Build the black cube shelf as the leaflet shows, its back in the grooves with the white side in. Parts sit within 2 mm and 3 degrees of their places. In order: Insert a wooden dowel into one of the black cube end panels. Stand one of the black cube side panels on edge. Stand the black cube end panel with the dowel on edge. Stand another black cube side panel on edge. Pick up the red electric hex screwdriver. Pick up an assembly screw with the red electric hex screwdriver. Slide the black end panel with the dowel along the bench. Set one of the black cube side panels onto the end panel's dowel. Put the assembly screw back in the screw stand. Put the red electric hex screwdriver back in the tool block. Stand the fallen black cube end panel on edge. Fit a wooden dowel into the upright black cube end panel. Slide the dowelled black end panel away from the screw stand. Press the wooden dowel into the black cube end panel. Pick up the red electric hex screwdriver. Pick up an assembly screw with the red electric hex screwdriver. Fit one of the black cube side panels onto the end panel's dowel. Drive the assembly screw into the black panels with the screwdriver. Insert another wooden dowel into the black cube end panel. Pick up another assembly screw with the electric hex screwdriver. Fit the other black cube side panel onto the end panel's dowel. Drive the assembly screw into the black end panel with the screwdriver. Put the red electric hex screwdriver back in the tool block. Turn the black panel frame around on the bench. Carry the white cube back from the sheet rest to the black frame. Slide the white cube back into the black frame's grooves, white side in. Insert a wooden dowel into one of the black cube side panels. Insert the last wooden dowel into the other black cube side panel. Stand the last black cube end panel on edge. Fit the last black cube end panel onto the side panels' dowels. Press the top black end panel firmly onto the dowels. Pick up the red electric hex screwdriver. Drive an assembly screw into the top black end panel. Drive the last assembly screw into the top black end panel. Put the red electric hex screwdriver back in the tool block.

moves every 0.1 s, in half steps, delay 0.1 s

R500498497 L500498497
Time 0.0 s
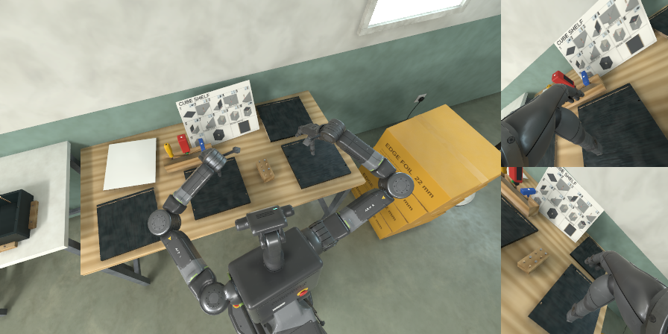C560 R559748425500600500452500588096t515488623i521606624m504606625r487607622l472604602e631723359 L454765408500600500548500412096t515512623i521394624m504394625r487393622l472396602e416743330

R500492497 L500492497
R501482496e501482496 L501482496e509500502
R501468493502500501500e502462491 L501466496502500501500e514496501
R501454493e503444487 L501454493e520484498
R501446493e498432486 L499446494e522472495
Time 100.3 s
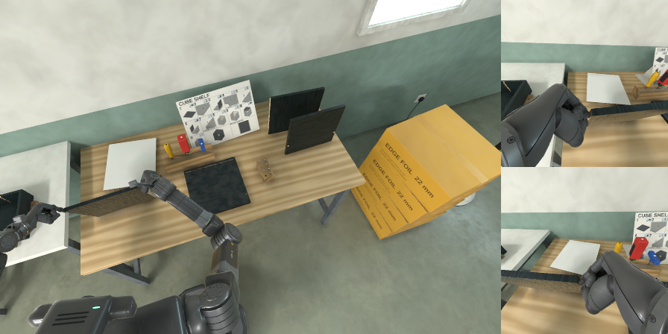C560 R379754375438577489482500598000t521544581i517548625m506544574r490541566l478539560e474756319 L305754347555577532550500414000t521456580i517450625m506456575r490460566l478462560e293726231

R469492542484496495500e468442543 L499492556483502492500i500503499
R469494542483498496500e467438540 L499494556482502493500i500501500
R470494540483498496500i500501500 L500496554483502492500i500501500
R471496536484498495500i500502501 L503498551485504493500
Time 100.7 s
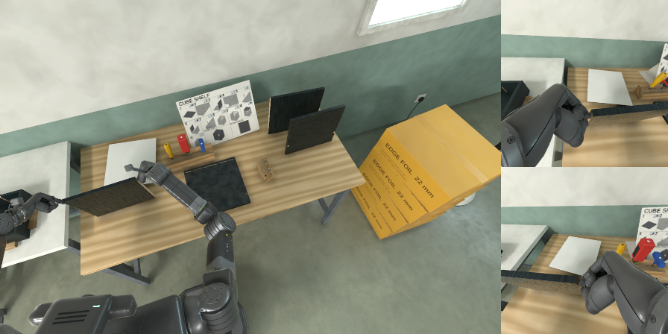C560 R376752384441578480482511598000t521544581i517546624m506544574r490541566l478539560e468746326 L301752356558578523550488414000t521456580i517453624m506456575r490460566l478462560e296726245

R473498530485498496500 L506500546487504494500
R477498522490498497500 L510500539488502496500
R480500515491498498500 L512500530493502497500i500499500
R483500505 L516500521495502496500
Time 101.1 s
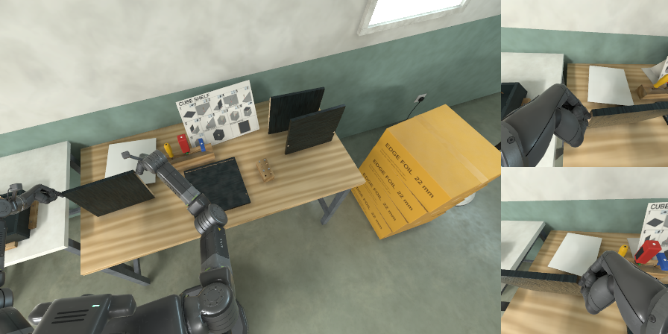C560 R373752391444578473482520596000t521544581i517547624m506544574r490541566l478539560e461737330 L298752363561578516550479416000t521456580i517454624m506456575r490460566l478462560e301723258

Li500501500
Ri500501500 Li500500501
R490502490 Li500501500
Ri500499500 Li500499500
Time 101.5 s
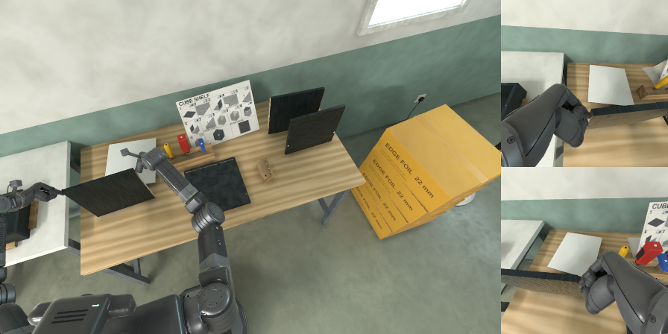C560 R372752392444578472482521596000t521544581i517549625m506544574r490541566l478539560e459735331 L298752364561578515550478416000t521456580i517452625m506456575r490460566l478462560e302722262

Ri500503501
Ri500502501
Ri500501500
hold
Ri500499499 Li500499500
Ri500498499
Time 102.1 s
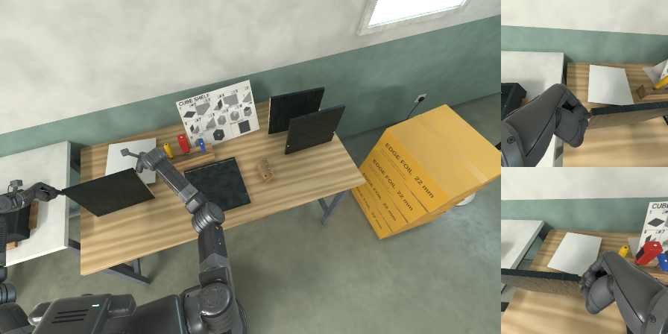C560 R372752393444578472482521596000t521544581i517550625m506544574r490541566l478539560e459735331 L298752365561578515550478416000t521456580i517453624m506456575r490460566l478462560e302722262

hold
R496498492i501497499 L516500503
R504498495 L508500499
R511498499i501496499 L500500497
R519498502499500502500i501495498 L492500494
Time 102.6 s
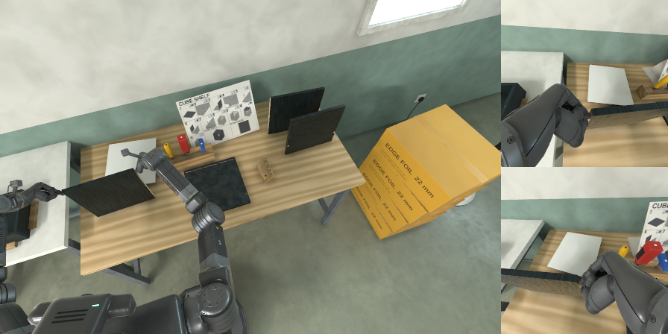C560 R372752392444578472482521596000t521544581i517549624m506544574r490541566l478539560e459735331 L298752365562577515549477416000t521456580i517454624m506456575r490460566l478462560e302722262

R526498506i500497499 L483498489
R528498507i499501501 L477496487i500499500
R522498505 L482496491
Ri500502501
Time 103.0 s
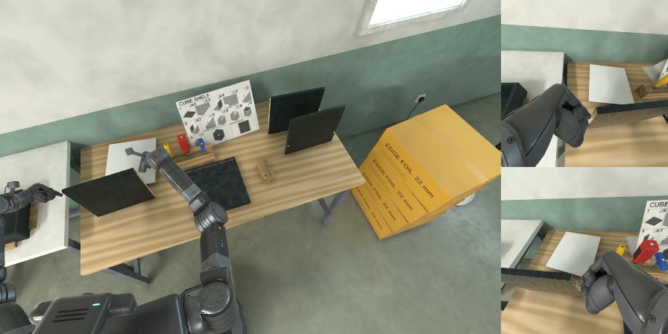C560 R376752394444578472482522596000t521544581i518546624m506544574r490541566l478539560e462736331 L295752363562577515548477415000t521456580i518454624m506456575r490460566l478462560e302722261

Li500499500
hold
hold
Li500499500
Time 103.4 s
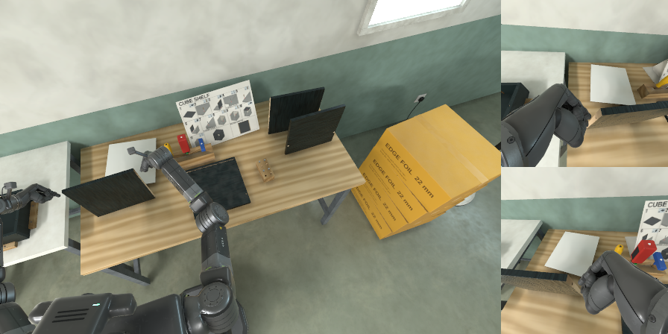C560 R377752394444578471482522596000t521544581i517548625m506544574r490541566l478539560e462736331 L294752363562577515548477415000t521456580i518455624m506456575r490460566l478462560e302722262

hold
R503496497 L502496494
hold
R503496497
